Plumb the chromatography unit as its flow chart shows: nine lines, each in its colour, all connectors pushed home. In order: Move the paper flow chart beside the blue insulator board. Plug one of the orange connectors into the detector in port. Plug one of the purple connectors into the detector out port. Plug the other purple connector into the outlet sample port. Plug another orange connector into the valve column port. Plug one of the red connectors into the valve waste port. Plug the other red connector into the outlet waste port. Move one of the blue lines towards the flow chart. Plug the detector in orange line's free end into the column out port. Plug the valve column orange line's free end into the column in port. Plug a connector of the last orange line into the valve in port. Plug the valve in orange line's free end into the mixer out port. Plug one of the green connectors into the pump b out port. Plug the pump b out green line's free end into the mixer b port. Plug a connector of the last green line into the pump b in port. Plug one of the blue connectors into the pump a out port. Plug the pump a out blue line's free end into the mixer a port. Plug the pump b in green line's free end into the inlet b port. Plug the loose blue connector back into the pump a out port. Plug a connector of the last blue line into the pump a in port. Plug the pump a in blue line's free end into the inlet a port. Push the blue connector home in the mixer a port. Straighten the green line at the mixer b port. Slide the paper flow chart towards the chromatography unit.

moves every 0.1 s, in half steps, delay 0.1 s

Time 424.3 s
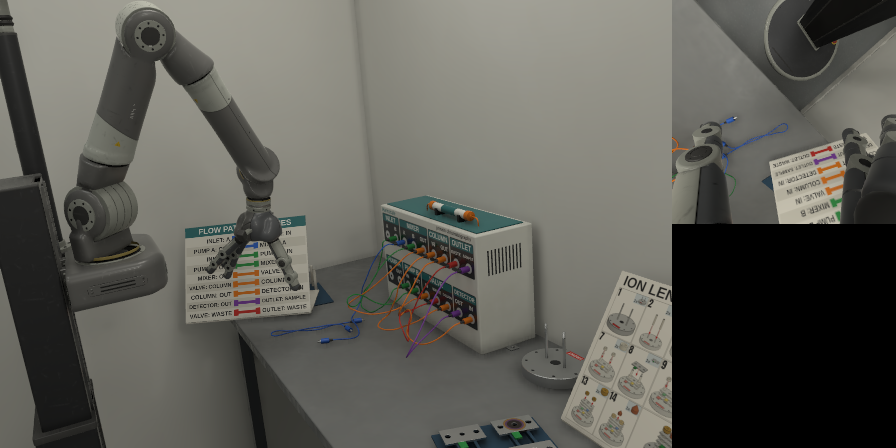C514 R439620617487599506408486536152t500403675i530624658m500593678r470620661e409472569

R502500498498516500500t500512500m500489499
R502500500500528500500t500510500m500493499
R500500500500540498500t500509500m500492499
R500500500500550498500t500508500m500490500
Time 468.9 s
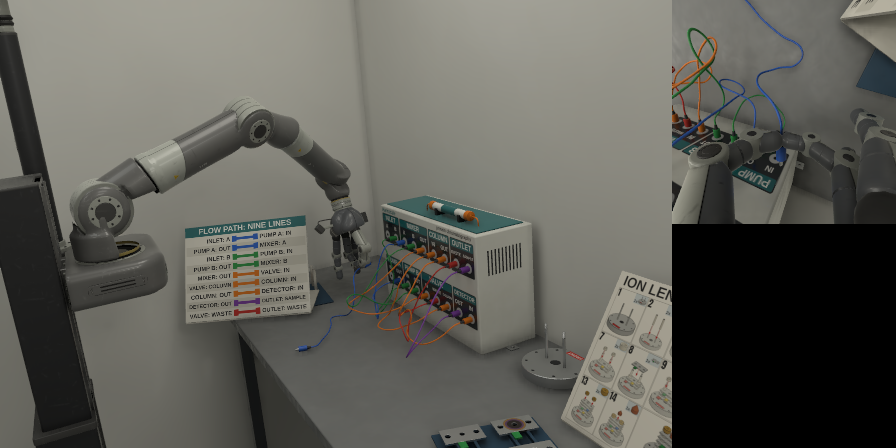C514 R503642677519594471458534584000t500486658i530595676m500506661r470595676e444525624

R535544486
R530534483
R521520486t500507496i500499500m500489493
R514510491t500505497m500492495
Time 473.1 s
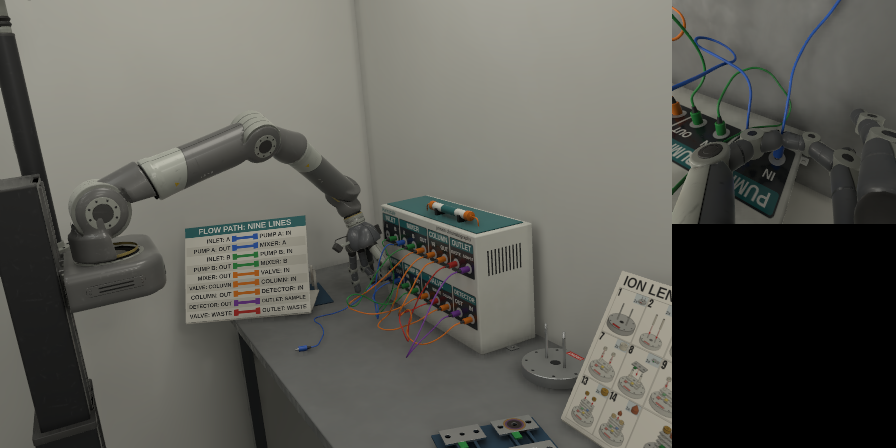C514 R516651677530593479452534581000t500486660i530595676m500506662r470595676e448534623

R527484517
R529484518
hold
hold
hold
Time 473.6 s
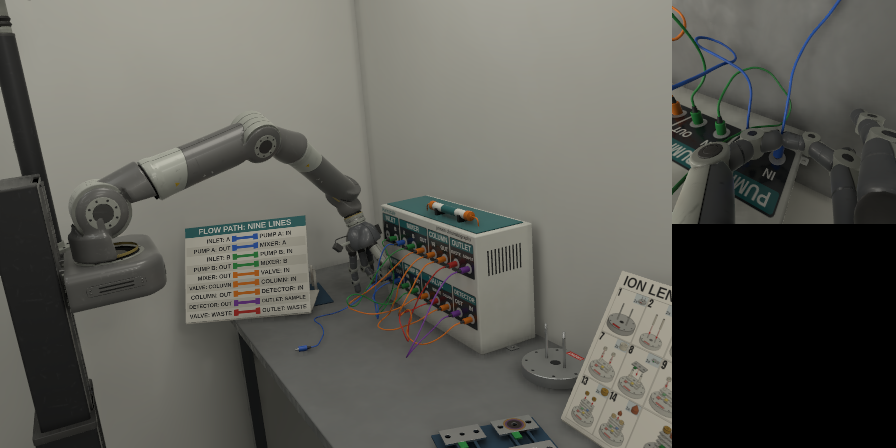C514 R516651677530593479452534581000t500486660i530595676m500506662r470595676e448534623

hold
R525486517
R525484517
R527484517
hold
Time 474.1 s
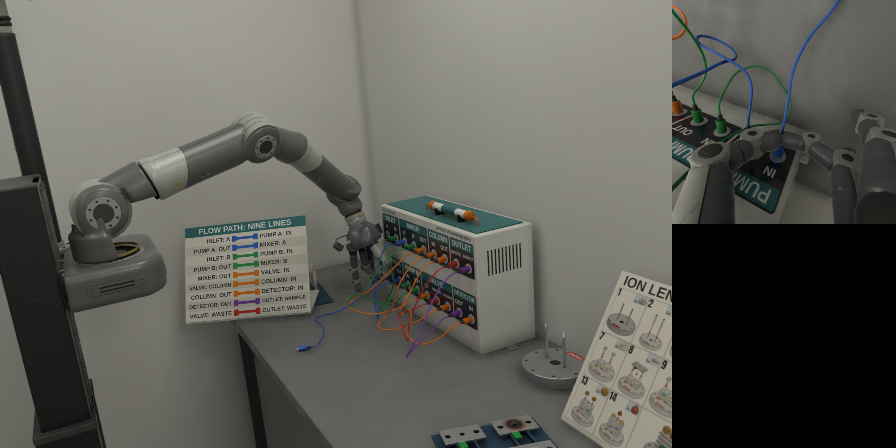C514 R516651677529593478452534581000t500486660i530595676m500506662r470595676e448534624

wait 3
R529484518
R529482518
hold
hold
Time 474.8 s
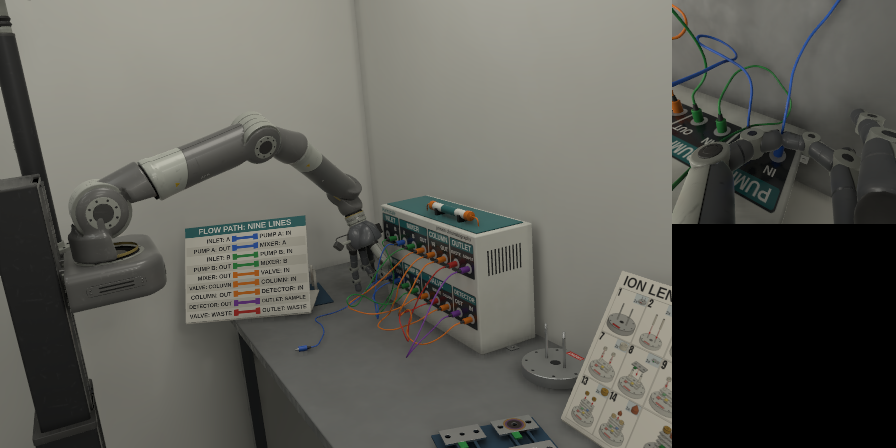C514 R516650677529593478452534581000t500486660i530595676m500506662r470595676e448535624

R529484518
hold
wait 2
R531484518
R533484519
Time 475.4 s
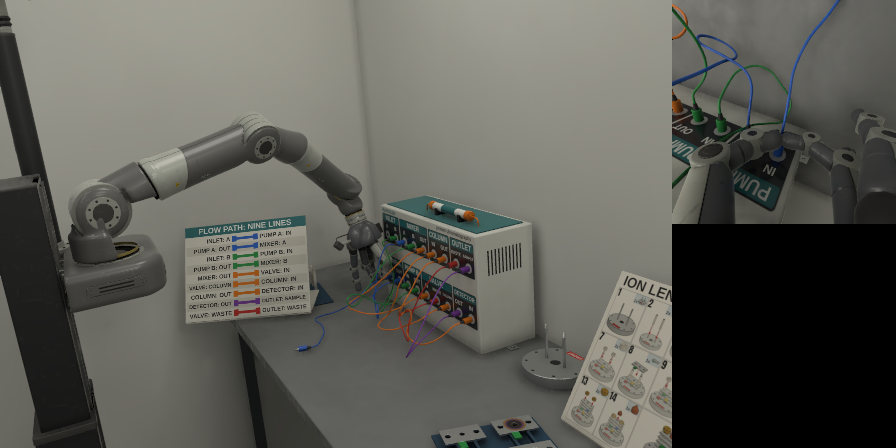C514 R516650677529593478452534581000t500486660i530595676m500506662r470595676e448535624

hold
R535486519
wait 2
R518492510
R504498503
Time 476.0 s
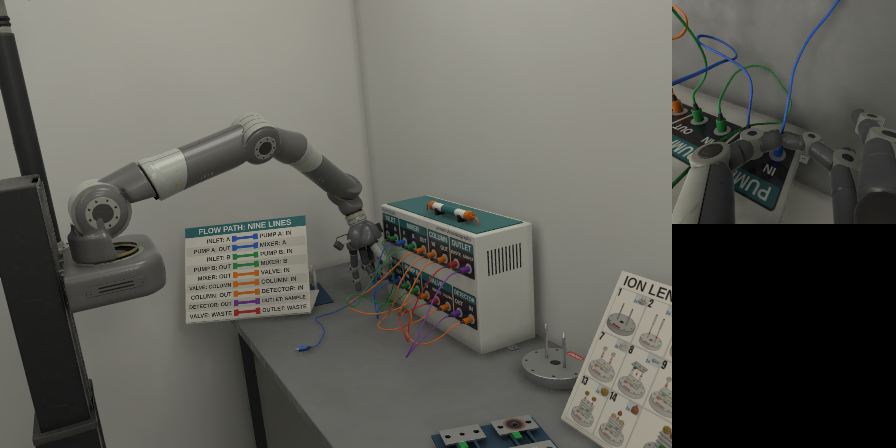C514 R516650677529593478452534581000t500486660i530595676m500506662r470595676e448535624

R502498500t500518486i500507497m500475479r500508497
Rt500505494i500520489m500494492r500517491
R502496502t500495498i500522487m500509498r500521487
R502496502t500494499i500522484m500511499r500516489
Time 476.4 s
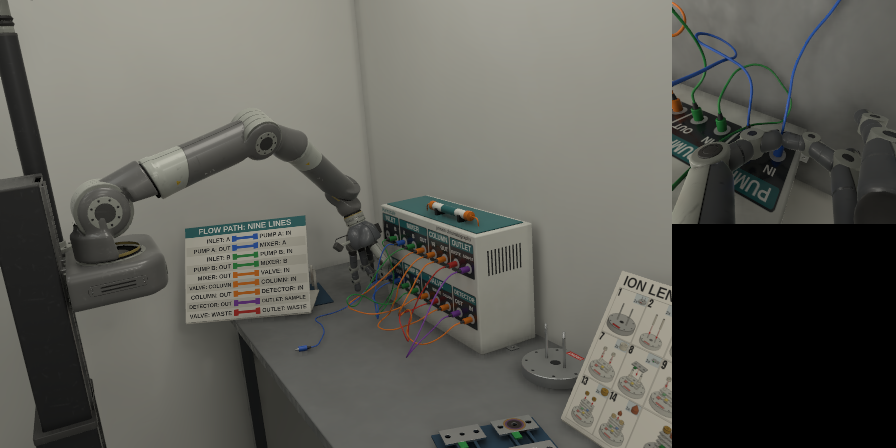C514 R516651677531593479451534580000t500486660i530603672m500507661r470603673e448532623

Rt500494499i500513490m500512501r500515488
Rt500495499m500506501
Rt500499499m500501500r500506495
Rm500499500
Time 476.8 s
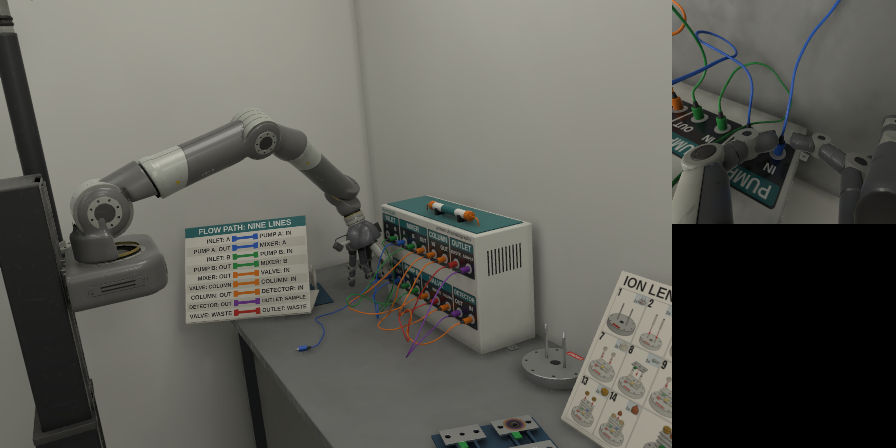C514 R516650677532593480451534580014t500480658i530624657m500518660r470622659e448532623

R493494503
R485486505500504500500
R471476504502512500500
R453472501504522503500
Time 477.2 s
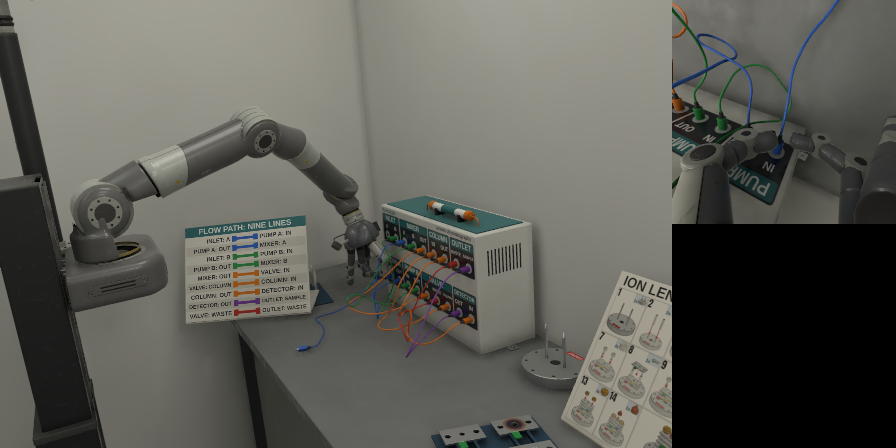C514 R515649678531593480452534581014t500480657i530625657m500517660r470625657e447530623

R429472488506546503500
R413478477507568503500e487460491
R406486468508578502500e493464484
R406496457508582502500
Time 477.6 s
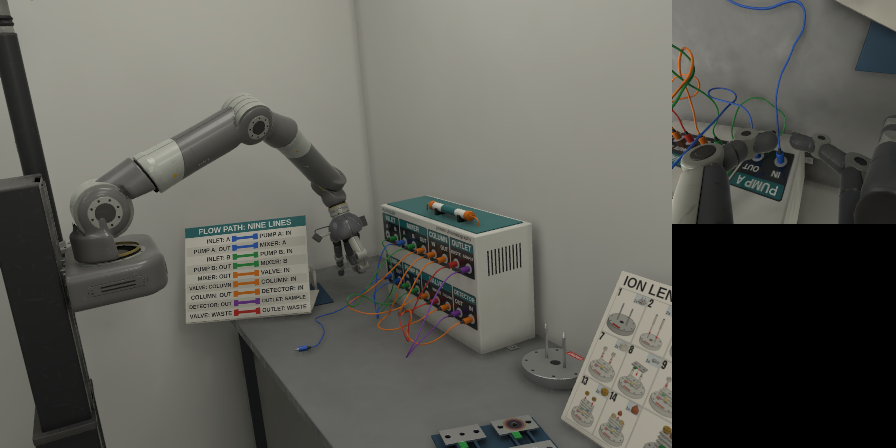C514 R500643676523594475481529594013t500480657i530625657m500517660r470625657e444522622

R404504451510584502500
R400506448510582500500
R396506449509578498500
R392508448507574497500
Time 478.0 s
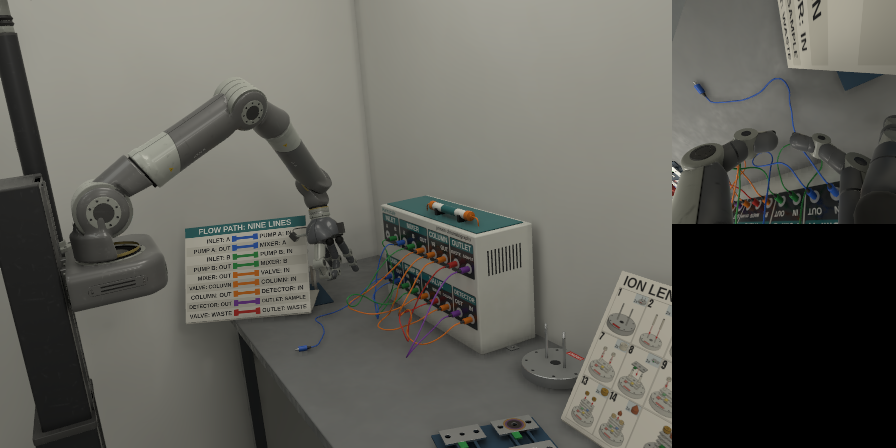C514 R478643666507596473540522589013t500480657i530625657m500517660r470625657e442512616

R392508447507568497500e484456468
R395508445505566497500e484458468
R404508437505570495500
R422508432503576494500
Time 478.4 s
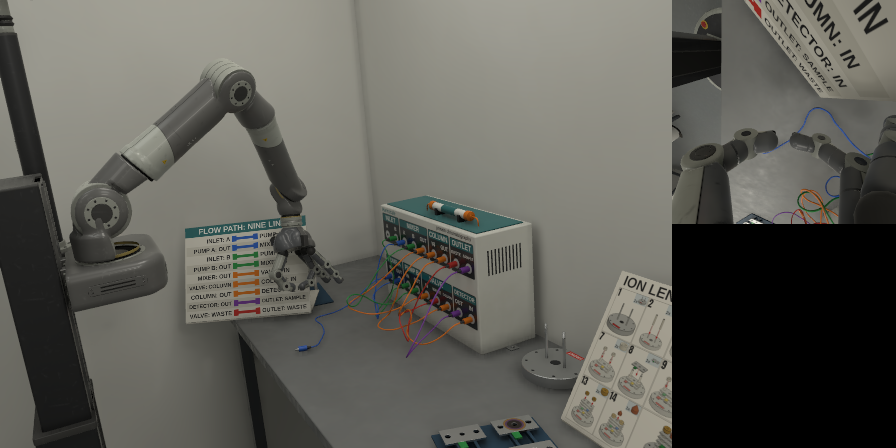C514 R454645654498597477581515556013t500480657i530625657m500517660r470625657e437501610

R454508430503582493500
R487508430502584492500
R513506433500582492500
R529506436498582491500e504492468
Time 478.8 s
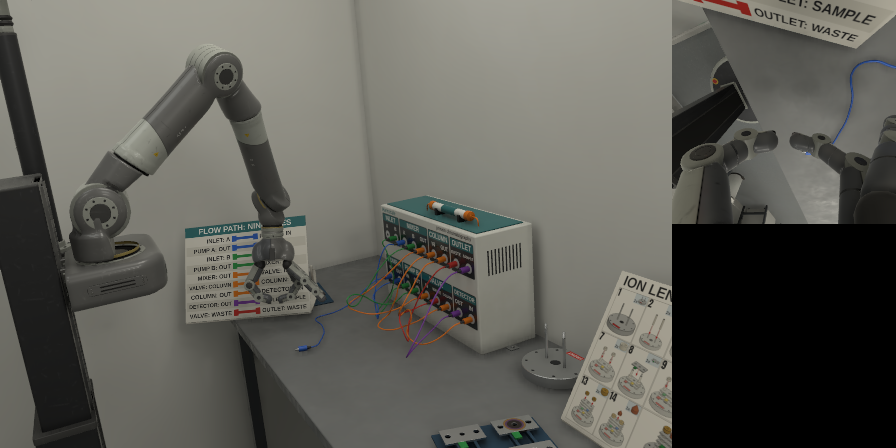C514 R443647639492598483600508499013t500480657i530625657m500517660r470625657e433493604

R538508438496582491500
R547512438495582493500
R554514441495582493500
R556520444493578493500
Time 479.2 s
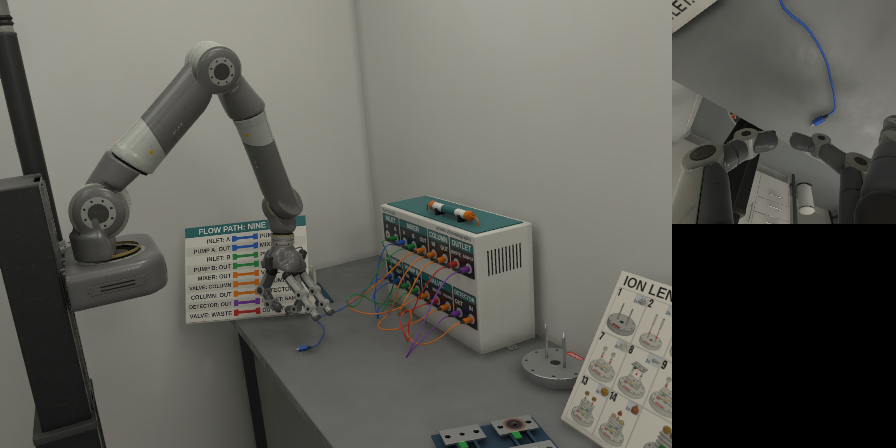C514 R451649625489598487579501439013t500480657i530625657m500517660r470625657e434492598

R552526451491568494500
R543532459493558497500
R529530475496538497500e524528492
R515526487498518498500e519522496
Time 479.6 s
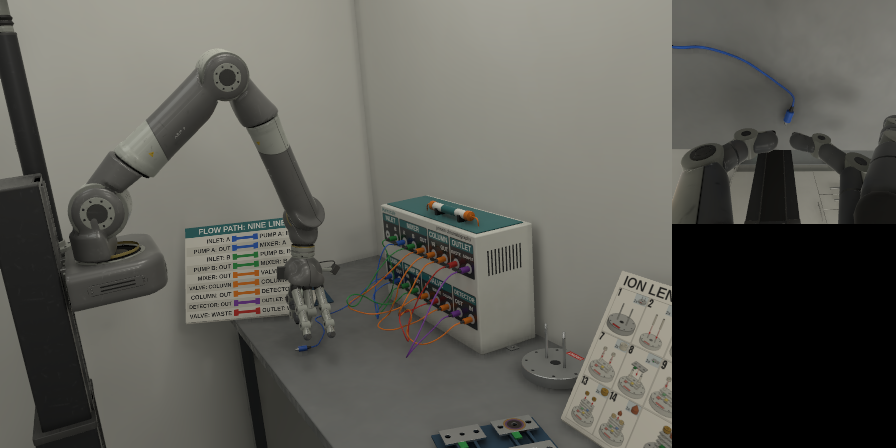C514 R462654615486598488536494407013t500480657i530625657m500517660r470625657e439497596

R505518495498506500500
R502510498
R500506500
R500502500500500498500
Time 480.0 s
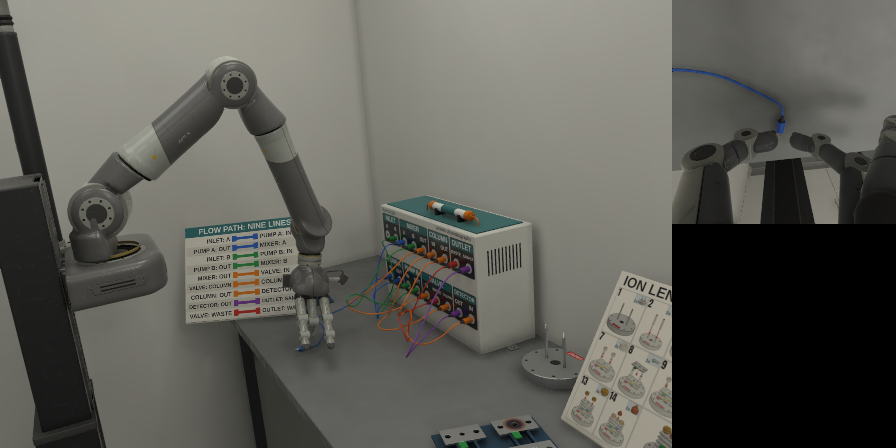C514 R464659613485598488528493404013t500480657i530625657m500517660r470625657e442501595

hold
hold
R502506498500506500500
R507512497500512500500
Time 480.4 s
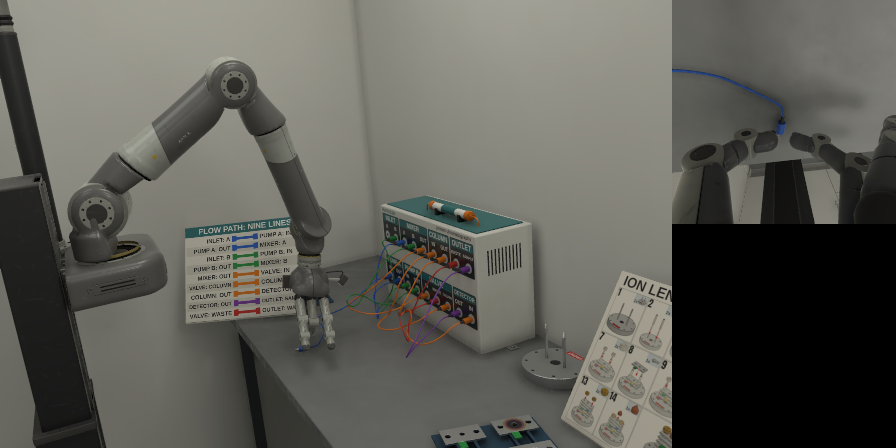C514 R464659613486598489528493404013t500480657i530625657m500517660r470625657e442501596

R507522497500514500500
R506530499500512500500
R504534499500508500500
R502530500500504500500
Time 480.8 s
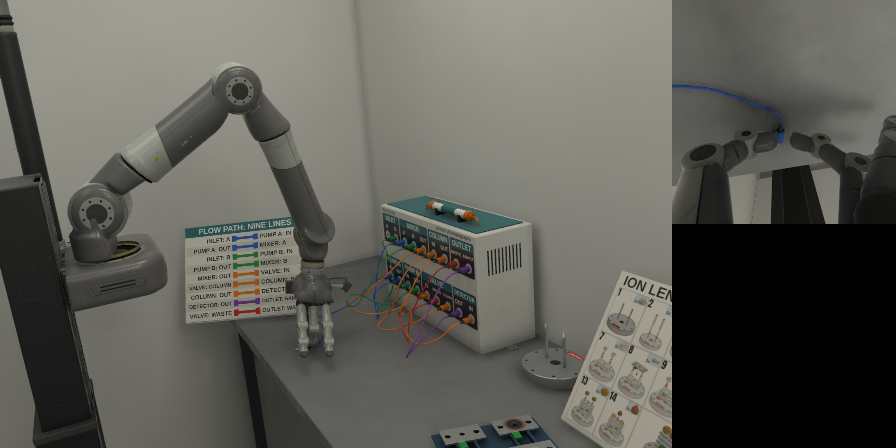C514 R465664612484598490518493402013t500480657i530625657m500517660r470625657e445505596

R500524500
R500516500
hold
Rt500500501
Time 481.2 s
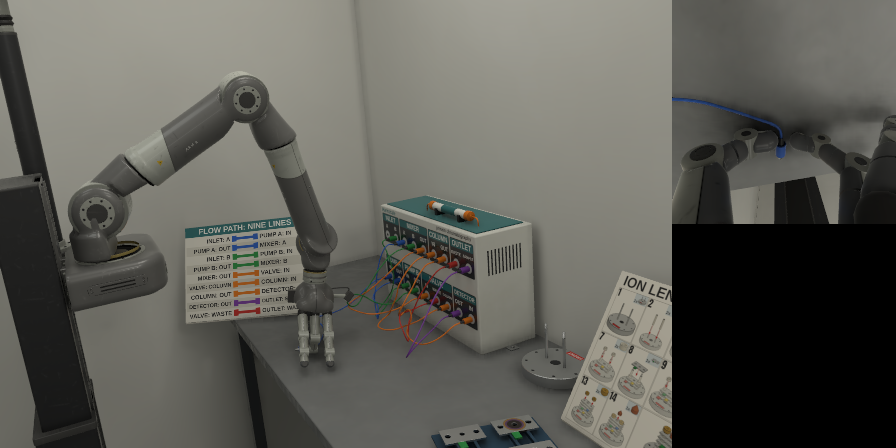C514 R466669612484598490517493402013t500481657i530625657m500517660r470625657e448509598

hold
Rt500503501m500496500
Rt500504501m500495500
Rt500504500m500495500
Rt500504500m500495500
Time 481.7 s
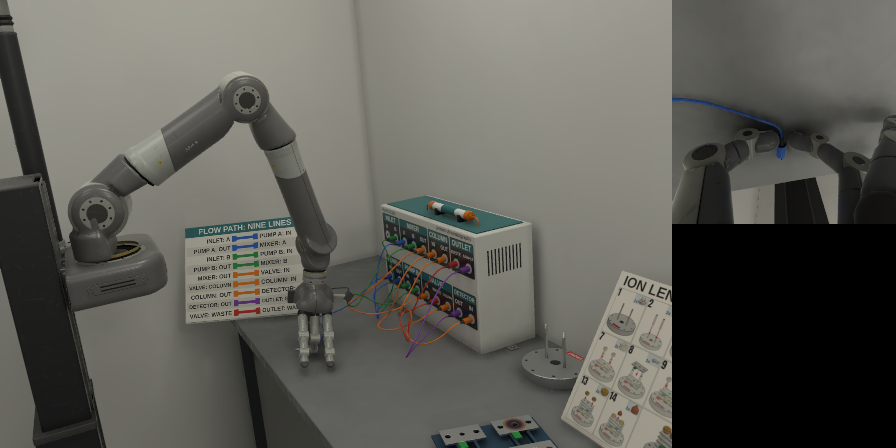C514 R466669612484598490517493402008t500483658i530625657m500514660r470625657e448509598

Rt500504500m500495500
Rm500495500
Rt500499500m500499500
Rt500502499i500499501m500495497r500497502
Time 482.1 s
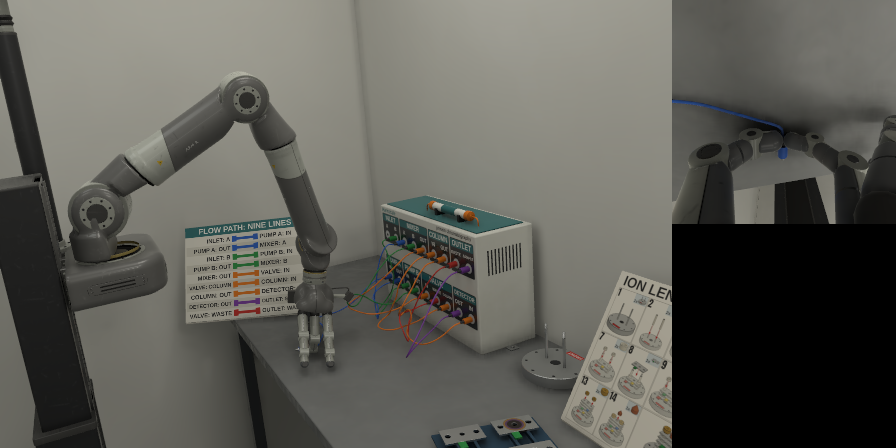C514 R466669612484598490517493402000t500486658i530625657m500510661r470625657e448509598

Ri500496503m500494497r500493506
Rt500503499i500495504
Ri500495504r500495504
R500500500i500493506r500494505
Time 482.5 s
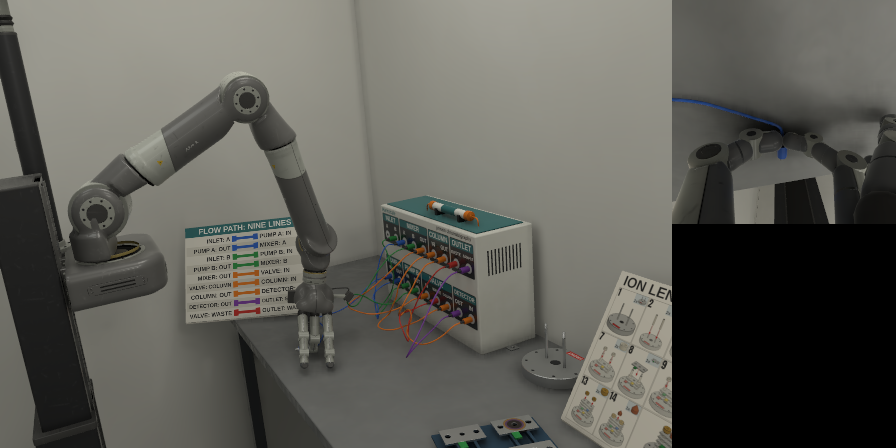C514 R466669612484598490517493402000t500486658i530621660m500508660r470620661e448509598

R500490500i500492506r500494505
R498476500500498500500r500492505
R493454503502490500500t500503498i500495503m500495497r500494504
R489430506502480500500i500493504r500494504
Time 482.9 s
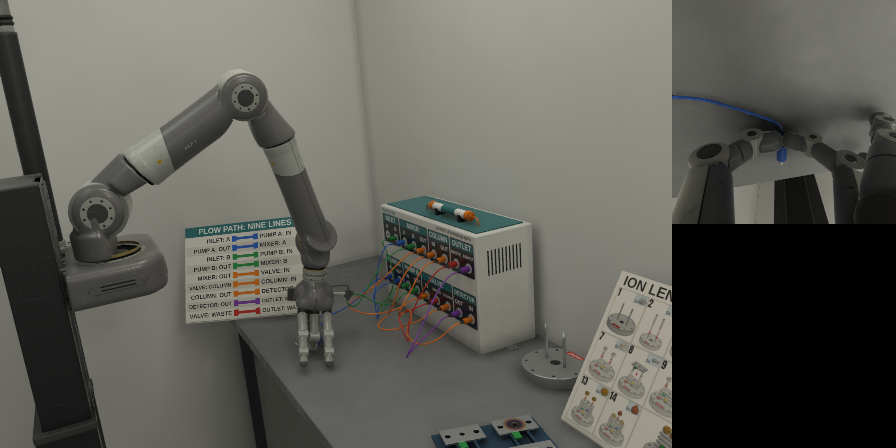C514 R466667612484598490517493402000t500487658i530613667m500508660r470612667e446507597

R482408511504464501500t500504498i500492505r500492505e450428472
R475392515506450501500i500492505e438420463
R470386519508438502500i500492505m500493496r500494503e428420462
R469384525509430504500t500505498i500493504m500492496r500495502
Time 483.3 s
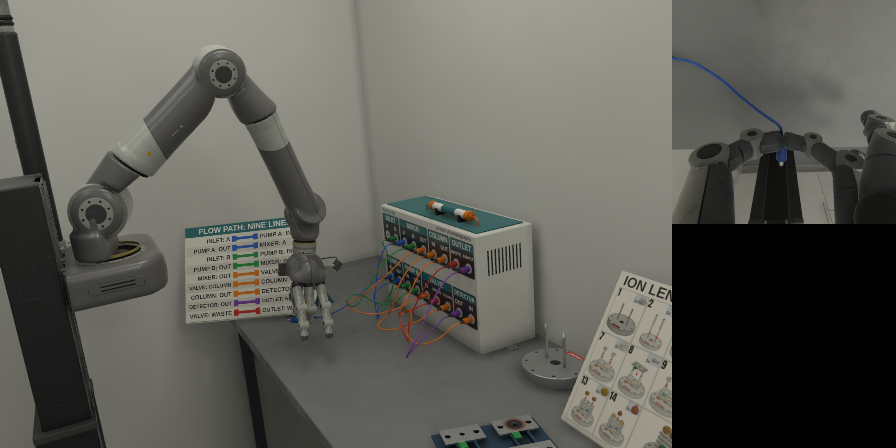C514 R462647615487599490542496409000t500487658i530605671m500508660r470604672e435492592

R470386531509422508500t500506497m500491495r500495502
R472390537507418507500m500490494r500495502
R483400548506416509500t500507496i500498501m500489493
R493410558506416511500r500497501
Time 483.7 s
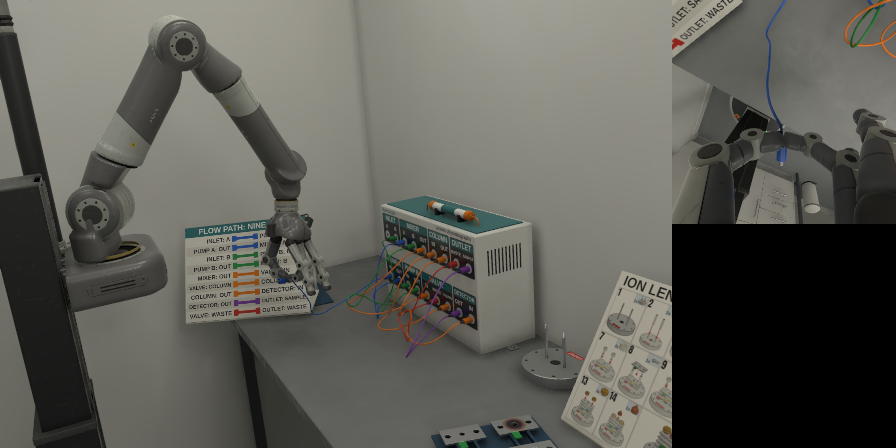C514 R455622621491599490585502448000t500487658i530598675m500508660r470597675e418477585

R515430570504418513500
R537450581502420513500i500499500e540524512
R560476591502420513500
R573496596502420513500
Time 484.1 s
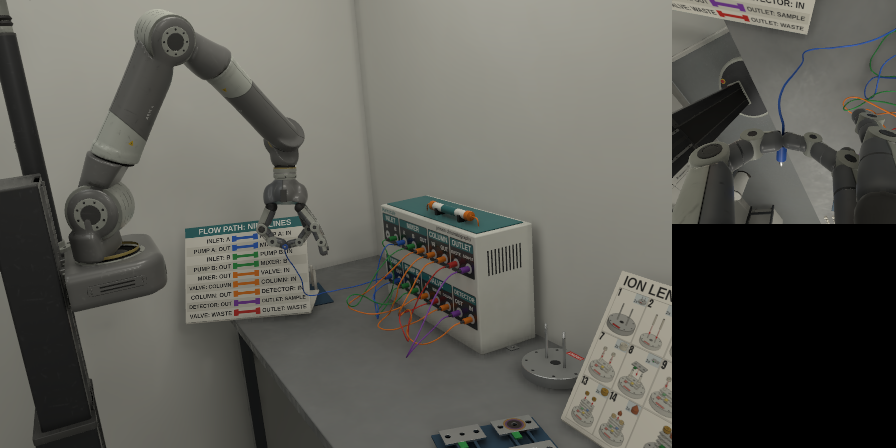C514 R458606636491599487599510509000t500487658i530597676m500508660r470594676e416476585

R576508592498418512500i500498500
R573514585496416509500
R567518576497418507500
R564518567495418507500
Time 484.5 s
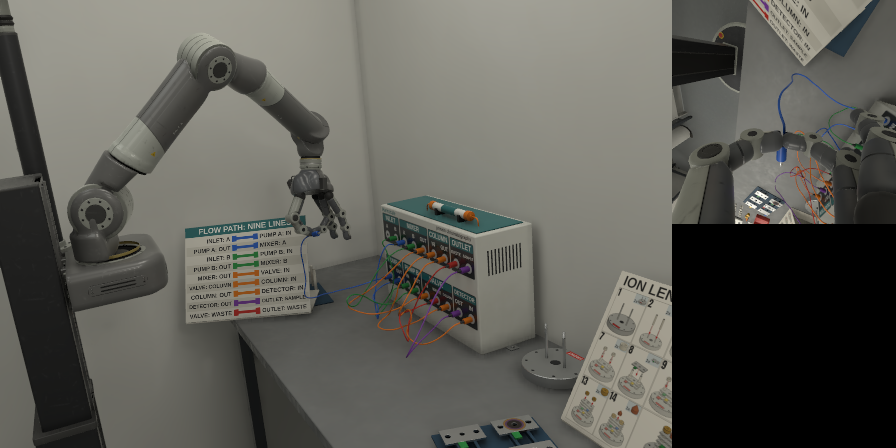C514 R474606655492598480573519565000t500487658i530594676m500508660r470594676e433491596

R564518559493416507500
R565520555493416505500e523560558
R568524550491416502500e519558550
R569528542492418500500
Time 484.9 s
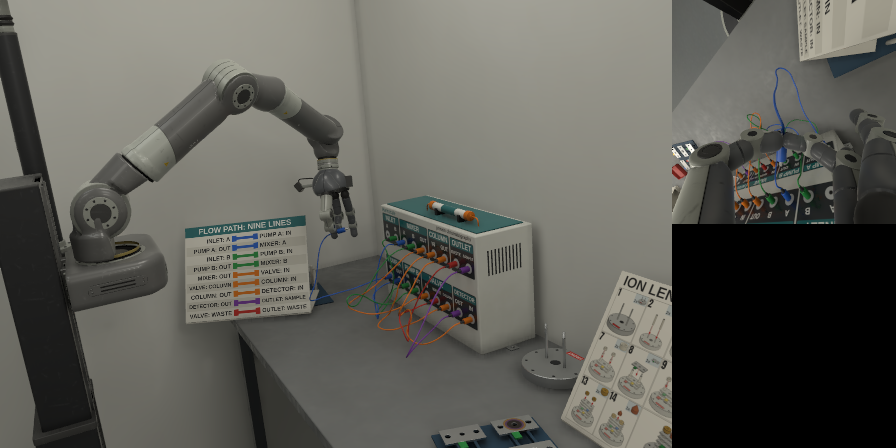C514 R488610669501596473519527594000t500487658i530594676m500508660r470594676e440505610

R572530528492426498500
R571532514493438497500
R559530499494460497500
R547524489498478498500
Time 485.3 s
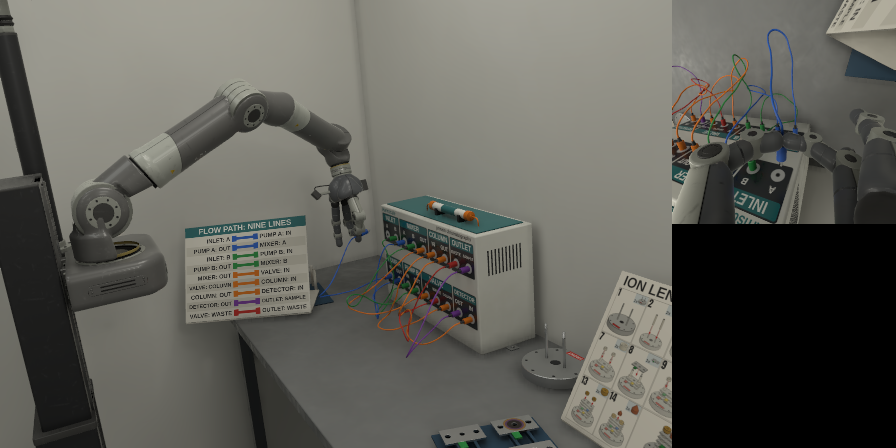C514 R504617676516594471466533588000t500487658i530594676m500508660r470594676e443515618

R531516488500490498500
R516510489500496498500m500490494
R509504496t500504498i500500501m500493496r500499501
Rt500503498i500501500m500495497r500501500
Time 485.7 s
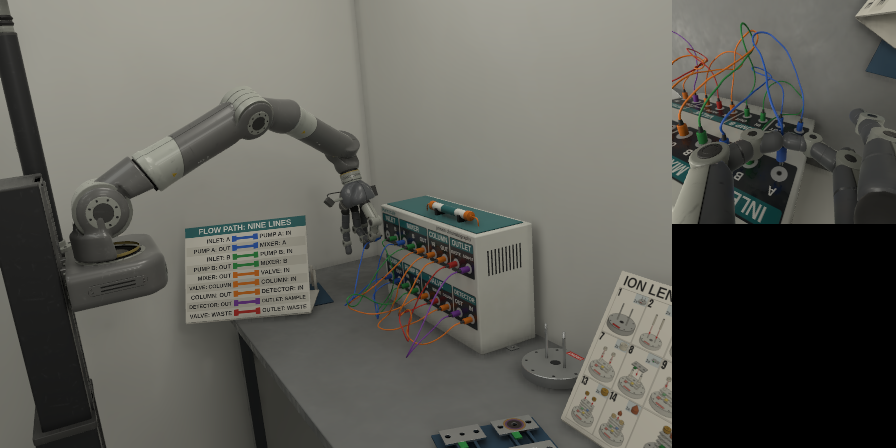C514 R511621673520594472457534584000t500487658i530594676m500508660r470594676e445519618

Ri500502500r500502500
Ri500502499r500502499
Ri500502499r500502499
R502498500
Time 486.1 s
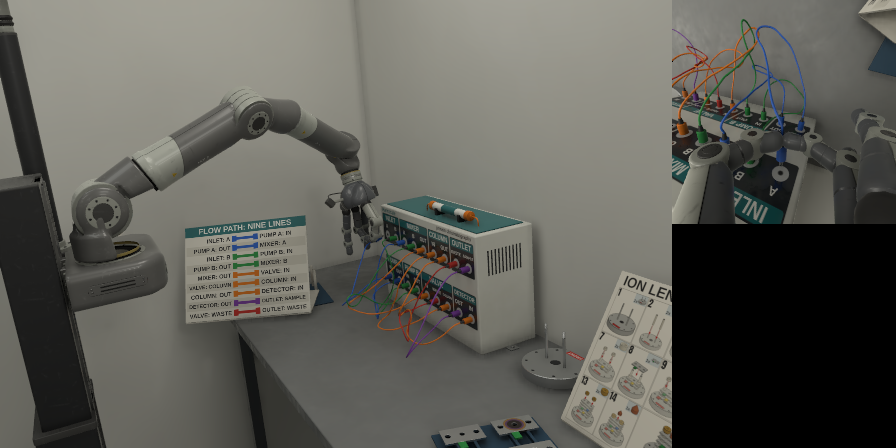C514 R512621673520594472457534584000t500487658i530596676m500508660r470596676e445519618

R505496505
R509498508
R511500506
R512502502
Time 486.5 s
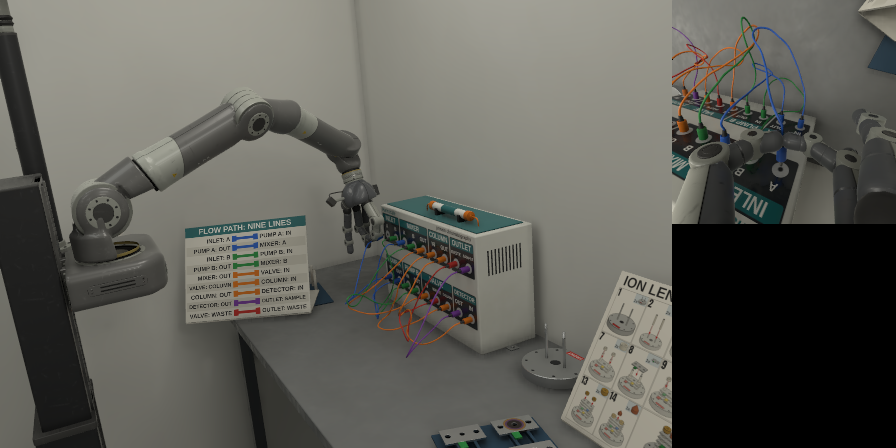C514 R513620674520594472457534584000t500487658i530597675m500508660r470597675e445520619

R510504502
R508506502
R507502503
R504498503500498498500
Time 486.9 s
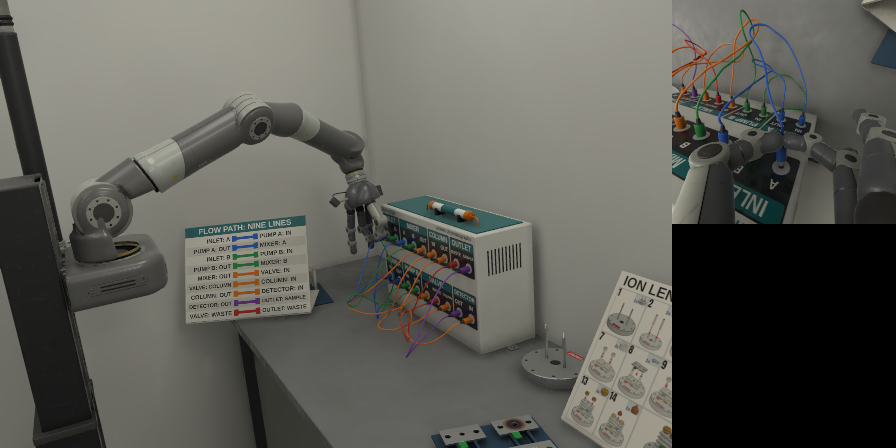C514 R515621675520594472457534584000t500487658i530597675m500508660r470597675e446523620

R502494502503496494500t500504498m500494497
R501492504506494491500t500505498i500499500m500493496r500499500
R499488504506492489500t500505497m500492495
R499488504506492489500t500506496i500498501m500490494r500498501
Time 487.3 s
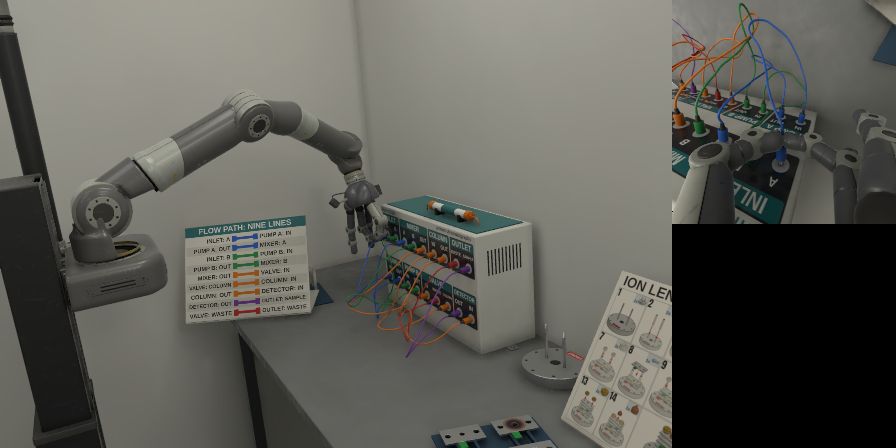C514 R515621675524594474456534583000t500487658i530597675m500508660r470597675e445520619

R499488506506492491500t500507496m500489494e498478479
R501492506503494493500t500508495m500488493
R501494504
hold
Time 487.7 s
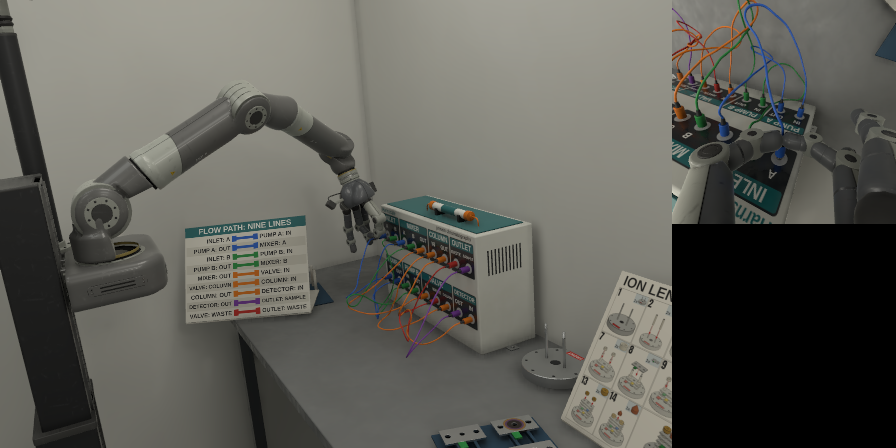C514 R515619676531593479455534582000t500487659i530595676m500508660r470595676e445515615

hold
hold
hold
R506496503500498500500
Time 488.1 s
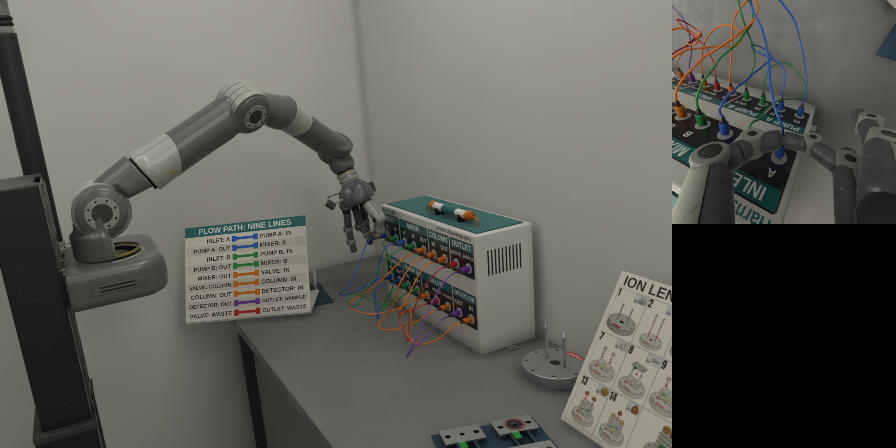C514 R515619676532592479454534582000t500487659i530595676m500508660r470595676e444515615

R509496504t500514491i500503498m500480487r500503498
R513496505500496500500t500520486i500504498m500471477r500504498
R517498507500494500500t500522484i500502499m500468474r500502499
R520496510t500522483i500499501r500499501
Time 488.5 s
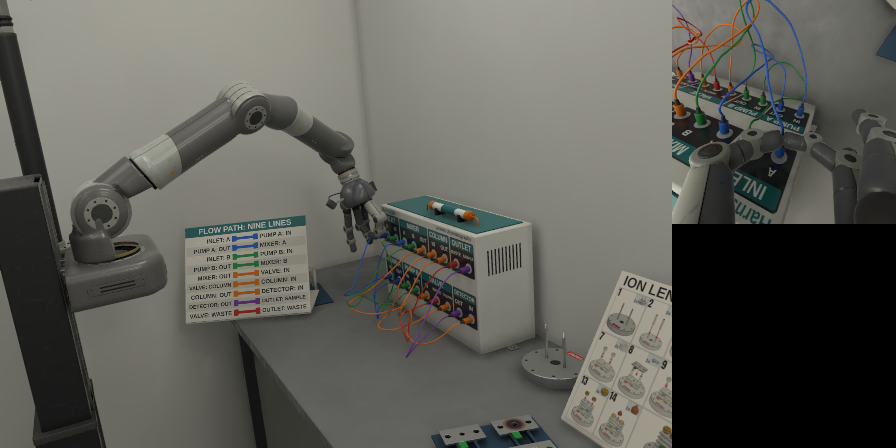C514 R515619676531593479453534581000t500487659i530597675m500508660r470597675e445516615

R524494511t500522483
R528494514i500498501r500497501
R526494511
R528496512
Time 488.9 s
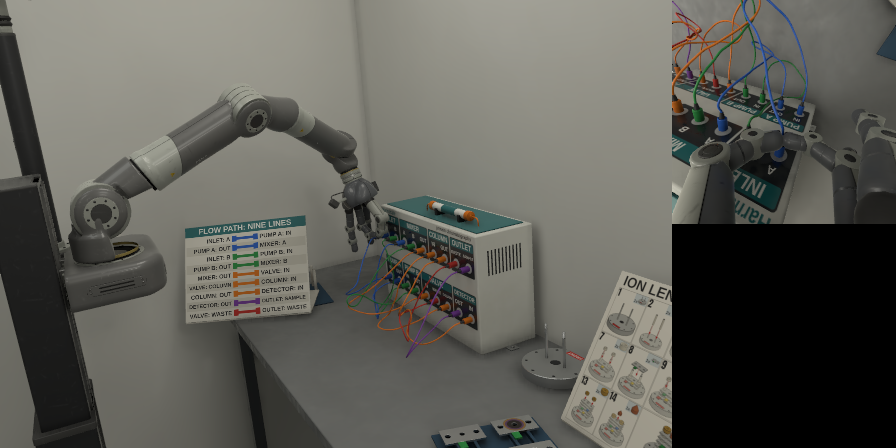C514 R517619677530593479452534581000t500487659i530596676m500508660r470596676e445518616

hold
R528496514
hold
hold
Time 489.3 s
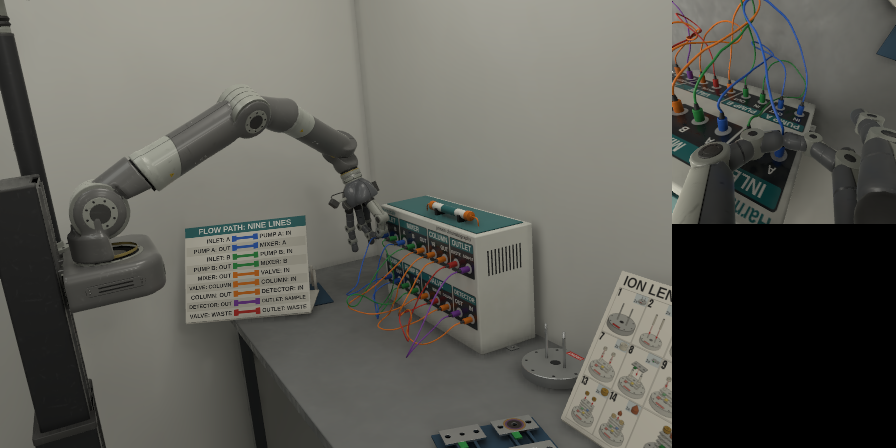C514 R517619677530593479452534581000t500487659i530595676m500508660r470594676e445518617

hold
R515498507
R504498501t500522484
R502500500t500516488i500507497m500476482r500508497
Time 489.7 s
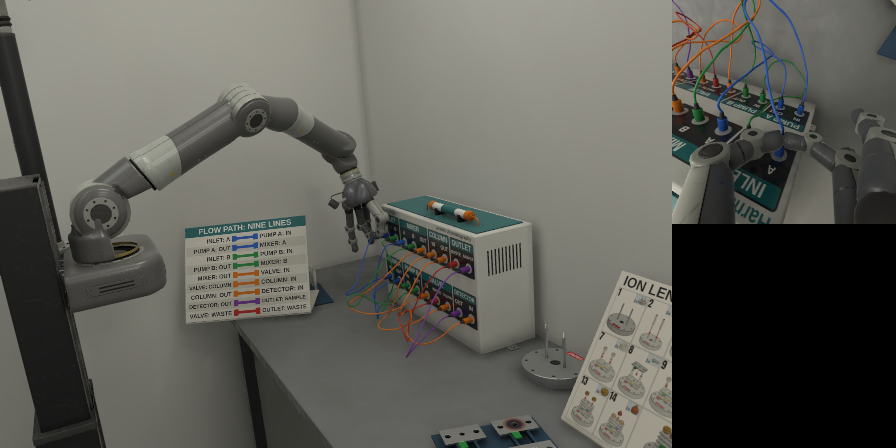C514 R517619677531593479452534581000t500487659i530595676m500508660r470594676e445517616

R502498500500498500500t500504495i500517491m500494493r500516491
Rt500495499i500526483m500508499r500522487
Rt500493499i500521485m500510500
Rt500493500i500513489m500511502r500513491
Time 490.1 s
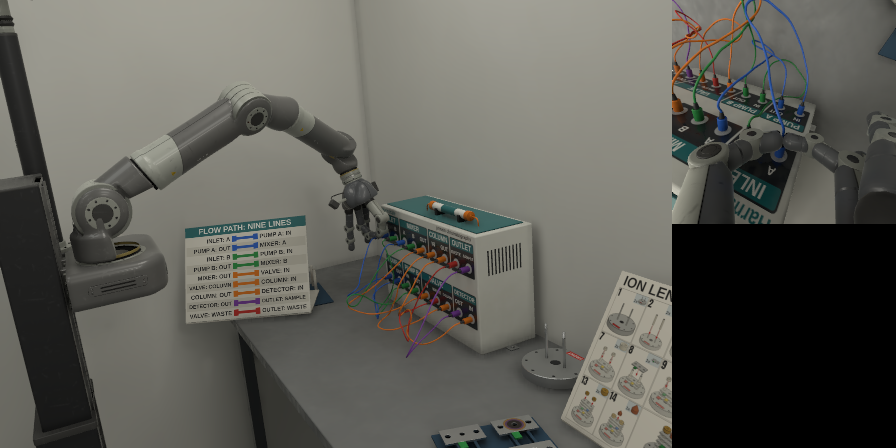C514 R517619677531593480451534581002t500485658i530616664m500510658r470613666e445516615

Ri500506495m500505501r500509492
hold
Rt500499500m500499500
R498496500t500501500
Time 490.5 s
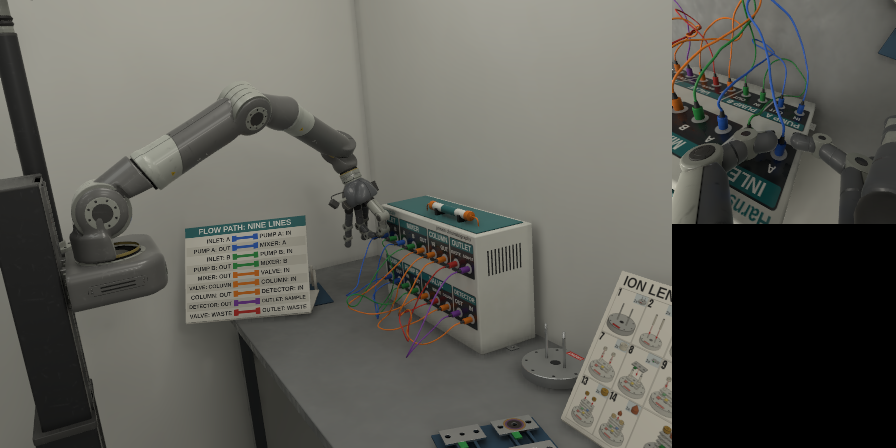C514 R517619677531593480451534580015t500480658i530625657m500518660r470623658e445516615

R496490501
R493482503502500500500
R490474500
R487464495504502499500
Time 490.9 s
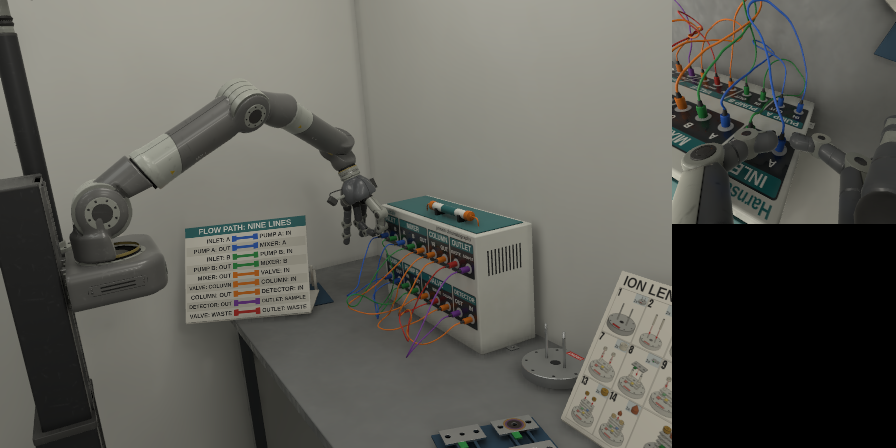C514 R516616677531593480451533581013t500481658i530625657m500517660r470624657e444515615

R481458492509502496500
R478454486511502496500e489450453
R478452479513500494500
R478458475515500495500
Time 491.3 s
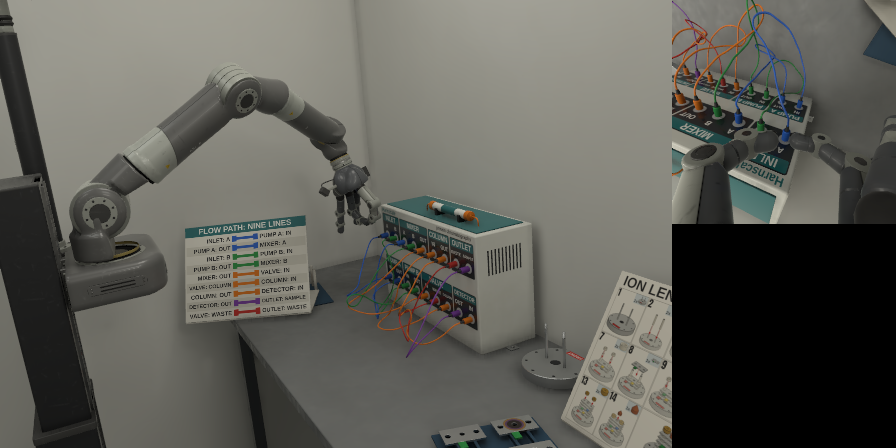C514 R512607675534593486453529583013t500481658i530625657m500517660r470624656e441505608

R478464475515502495500r500500501
R484470479513502494500
R487476485509502496500r500500501
R492484490507502497500
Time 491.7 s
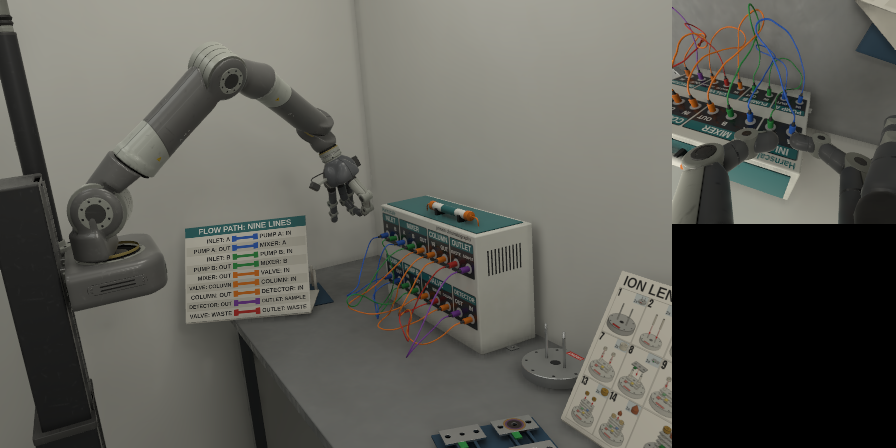C514 R508599670539592496455523587013t500481658i530625657m500517660r470625656e436494597

R495490495
Rr500501499
R500500498
hold
hold
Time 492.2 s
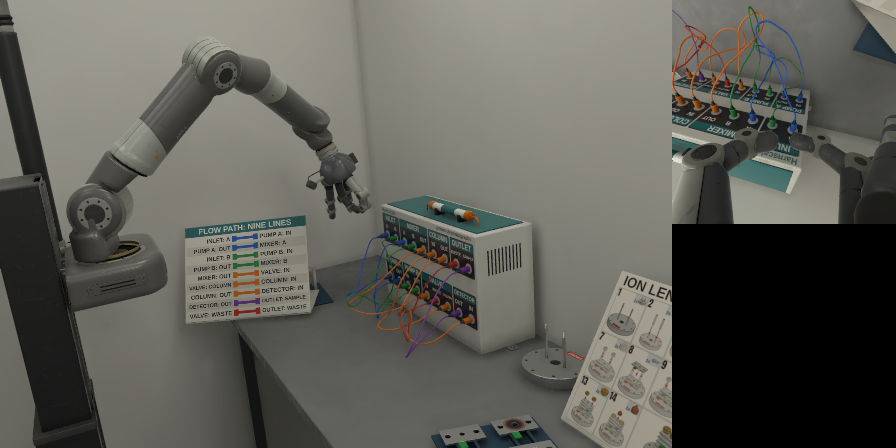C514 R506597670539592498456521587013t500481658i530625657m500517660r470623658e434491594

hold
Rt500492508i500495504m500508507r500497502
Rt500472519i500485512m500531519r500488509
Rt500444520i500474517m500550519r500477515
Rt500438511i500472517m500557510r500481512
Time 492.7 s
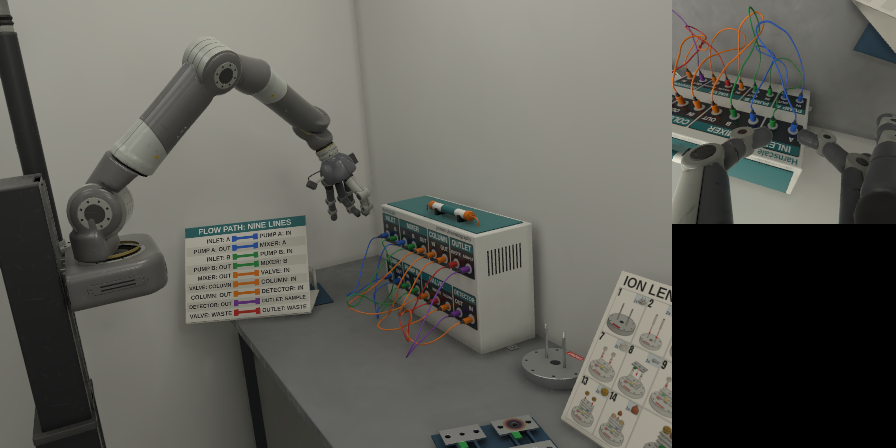C514 R506597669539592498456521587047t500466671i530616664m500536675r470612667e434491594

Rt500456502i500479511m500539501r500489506
Rt500475496r500498500
Rt500488496m500512497r500503497
Ri500499500
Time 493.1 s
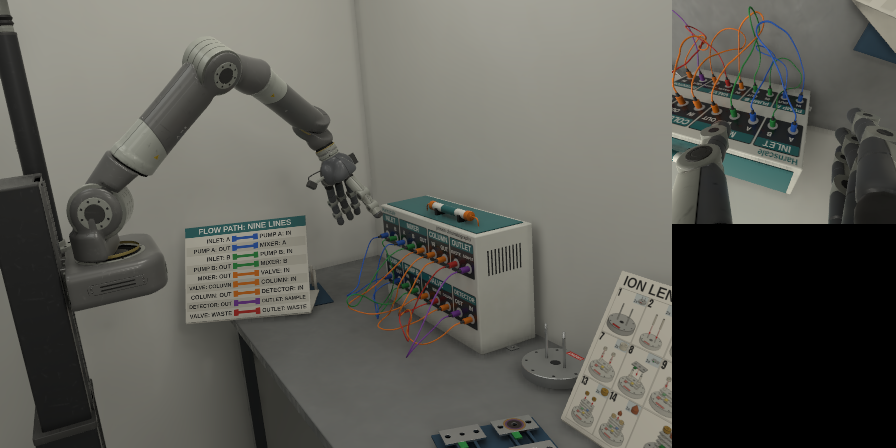C514 R506597669539592498456521587149t500412678i530591678m500584680r470590680e434491594

Rm500505499r500506496
Rr500506496e488492508
Rr500506496e475484522
Rr500506496e470482527
